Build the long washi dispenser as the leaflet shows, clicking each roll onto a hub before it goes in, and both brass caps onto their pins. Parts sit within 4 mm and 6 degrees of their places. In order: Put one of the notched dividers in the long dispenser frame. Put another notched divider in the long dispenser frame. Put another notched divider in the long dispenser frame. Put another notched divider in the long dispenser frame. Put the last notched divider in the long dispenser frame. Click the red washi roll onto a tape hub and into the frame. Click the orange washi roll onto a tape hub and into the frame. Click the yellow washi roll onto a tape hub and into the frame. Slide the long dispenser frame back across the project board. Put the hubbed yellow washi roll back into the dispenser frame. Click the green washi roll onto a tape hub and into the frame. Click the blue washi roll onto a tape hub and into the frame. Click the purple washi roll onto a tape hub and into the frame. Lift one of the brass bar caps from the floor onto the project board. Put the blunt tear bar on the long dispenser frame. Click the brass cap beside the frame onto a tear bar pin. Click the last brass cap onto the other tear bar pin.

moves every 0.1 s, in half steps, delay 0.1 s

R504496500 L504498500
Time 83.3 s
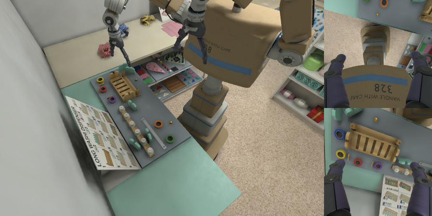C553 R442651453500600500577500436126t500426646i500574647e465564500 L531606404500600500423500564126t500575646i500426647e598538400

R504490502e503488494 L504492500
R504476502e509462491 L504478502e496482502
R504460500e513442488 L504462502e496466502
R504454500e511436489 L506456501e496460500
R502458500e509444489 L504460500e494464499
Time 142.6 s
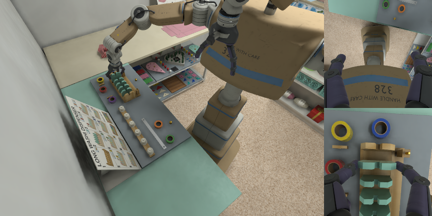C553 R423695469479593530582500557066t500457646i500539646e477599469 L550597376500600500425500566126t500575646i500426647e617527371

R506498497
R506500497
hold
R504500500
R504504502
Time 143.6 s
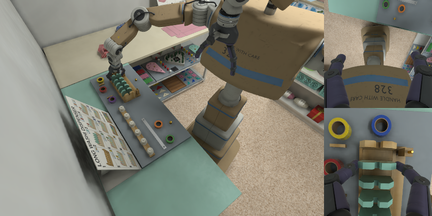C553 R423697468479593530582500557066t500457646i500539646e477601468 L550597376500600500425500566126t500575646i500426647e617527371

hold
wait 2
R506496499
R506494499
hold
hold
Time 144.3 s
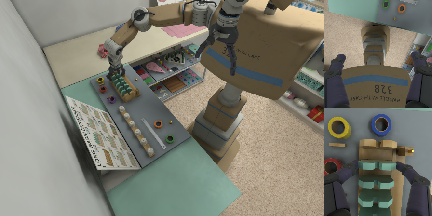C553 R424697468479593530582500557066t500457646i500539646e477601468 L550597376500600500425500566126t500575646i500426647e617527371

hold
R504502502
R504506502
R504506500
R504506500
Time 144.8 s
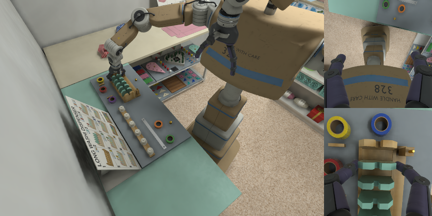C553 R424699468479593530582500557066t500457646i500539646e477601468 L550597376500600500425500566126t500575646i500426647e617527371

hold
Rt500513499i500481497
Rt500504500i500493500
Rt500499500i500501500
Rt500497500i500503500
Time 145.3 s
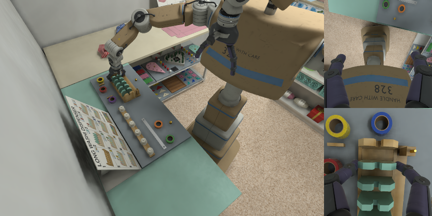C553 R424700468479593530582500557068t500456646i500540647e477602467 L550597376500600500425500566126t500575646i500426647e617527371

Rt500495500i500505500
Rt500492500i500509500
Rt500496500
Rt500499500i500504500
hold
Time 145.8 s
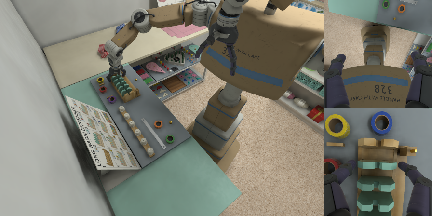C553 R424700468479593530582500557084t500449646i500549647e477602467 L550597376500600500425500566126t500575646i500426647e617527371

Rt500501500
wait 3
R506478499
R504458500t500506500i500494500
R502442498500494502500t500501500i500498500
R499434494500486504500t500506500i500490500
R486440482499464510500t500508500i500495500
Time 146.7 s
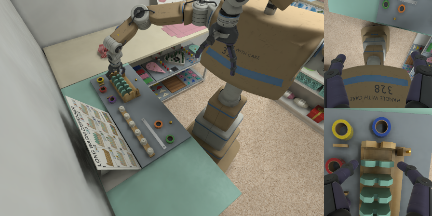C553 R423693468478593530581500558077t500453646i500546647e477598471 L550597376500600500425500566126t500575646i500426647e617527371

R472456469500444516500i500495500
R463474458503434522500t500501500i500494500
R456488451505430526500t500506499i500483498
R454500451510430529500t500503500i500496500
R454512453512432533500t500501500i500503500
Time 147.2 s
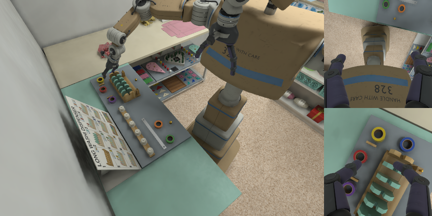C553 R414684459453587515544508590059t500460646i500535646e479592482 L550597376500600500425500566126t500575646i500426647e617527371

R461532458514440533500e505536505
R470548467514448531500e503550496
R483554480509464523500e502550486
R495546493504482514500e502544484
R502528498e503526488
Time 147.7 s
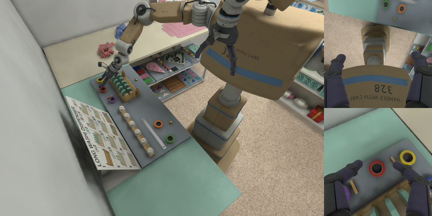C553 R403693449431572496495501600060t500461646i500538646e480601481 L550597376500600500425500566126t500575646i500426647e617528371

Re499510488
hold
hold
R504506502
R504516502
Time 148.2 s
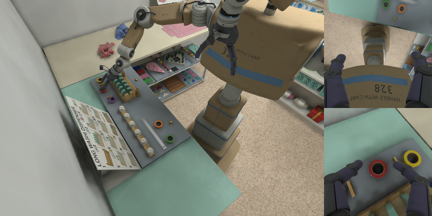C553 R403697448429570495493500600060t500461646i500538646e480604480 L550597376500600500425500566126t500575646i500426647e617528371

R502524500
R502528500500500500500
R504530500
R504528502t500505500i500495500
R504520502500500500500
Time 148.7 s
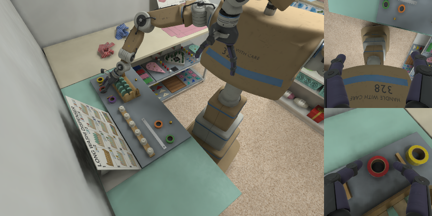C553 R403704448429571494492500600060t500461646i500538646e480609475 L550597376500600500425500566126t500575646i500426647e617528371

R504512500t500505500i500495500
R504504500t500502500i500497500
Rt500507499i500489498
Rt500503500i500496500
Rt500507499i500490498
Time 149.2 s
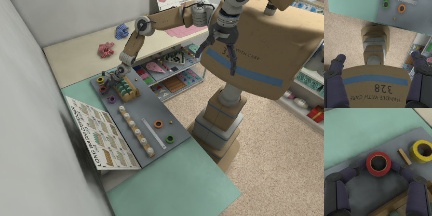C553 R403708448430571494492500600046t500468646i500531646e480612473 L550597376500600500425500566126t500575646i500426647e617528371

Rt500513497i500483496
Rt500517495i500477493
hold
Rt500517495i500475492
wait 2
R502478500
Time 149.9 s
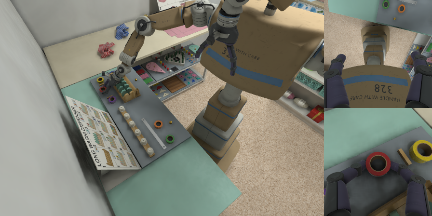C553 R403708448430571494492500600042t500471645i500529646e480612473 L550597376500600500425500566126t500575646i500426647e617528371

R504460498
R516450484500496500500
R532448466500492498500
R553456439500488498500
R568466417500488500500
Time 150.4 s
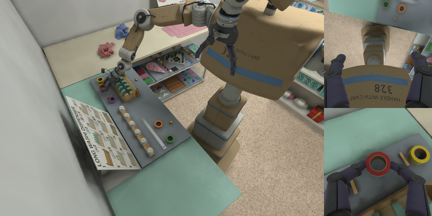C553 R407698443430571492489500599042t500471645i500529646e479604479 L550597376500600500425500566126t500575646i500426647e617528371

R577472404500486500500
R579478402500486498500
R583482401500486498500
R581484402500488500500
R582484399500488500500
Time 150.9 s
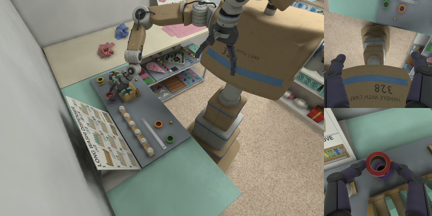C553 R425693420432572484477501597042t500471645i500529646e478602474 L550597376500600500425500566126t500575646i500426647e617528371

R583486401502488500500
R579486404502488500500e502512419
R581486402500488500500e507512412
R581486402500488500500
R583490401500488500500
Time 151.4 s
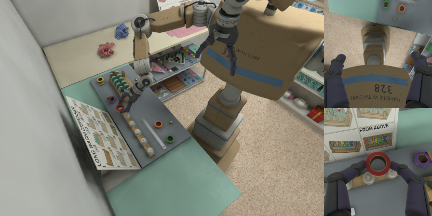C553 R445690394434572476466500594042t500471645i500529646e478605455 L550597376500600500425500566126t500575646i500426647e617528371

R583490401500490500500
R583490401500490500500
R583492401500488502500
R581494406500486502500
R581496404500486500500
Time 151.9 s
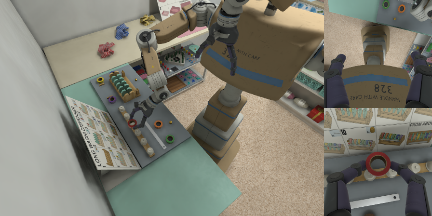C553 R466689367437571470456500590042t500471645i500529646e486611431 L550597376500600500425500566126t500575646i500426647e617528371

R581500404500486500500
R574508412498486502500
R565516426498488502500
R544526450498490502500
R523530475
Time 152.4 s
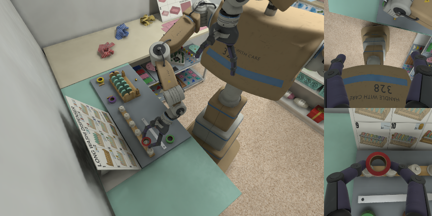C553 R486691342441571462446500584042t500471645i500529646e502614411 L550597376500600500425500566126t500575646i500426647e617528371

R509520493498496500500
R502506500
hold
hold
hold
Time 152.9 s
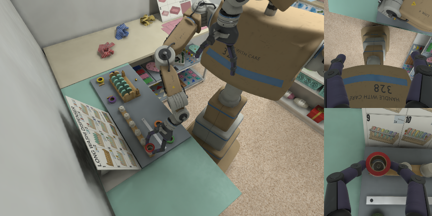C553 R488696338441571460444500583042t500471645i500529646e506616409 L550597376500600500425500566126t500575646i500426647e617528371

hold
hold
R500498504
hold
hold
hold
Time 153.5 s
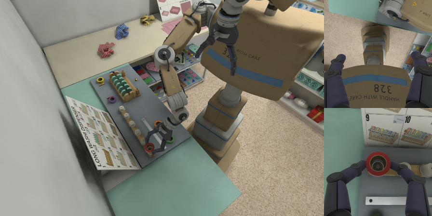C553 R488696339442570460443500582042t500471645i500529646e505616410 L550597376500600500425500566126t500575646i500426647e617528371

R502504502t500524492i500465486
R500512502t500527490i500460482
R502514502t500528490
R504514502
R502518502t500527490
R502520502
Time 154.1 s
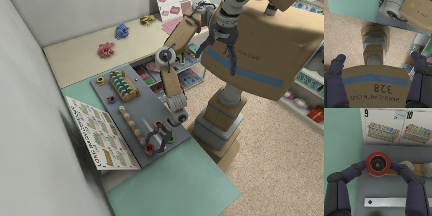C553 R488699339441570460444500583041t500471645i500529646e506618409 L550597376500600500425500566126t500575646i500426647e617528371

R502520502i500461483
R502520502
R502518502
R502514502
R502516504
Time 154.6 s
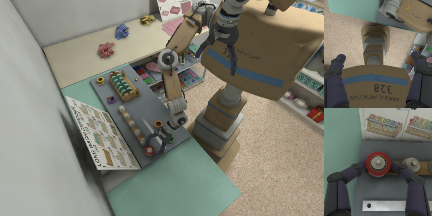C553 R488705339441570460444500583041t500472645i500529646e509620409 L550597376500600500425500566126t500575646i500426647e617528371

R502516504
R502516504
R502514504
R502506504
R502498504
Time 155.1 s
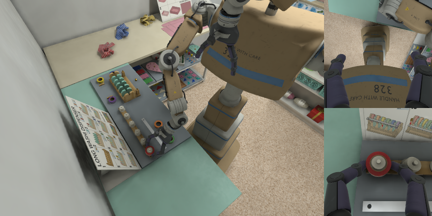C553 R488705339441570459444500583041t500472645i500529646e509621409 L550597376500600500425500566126t500575646i500426647e616528371

R502490504
R502480504
R502468504
R502462504
R502466502
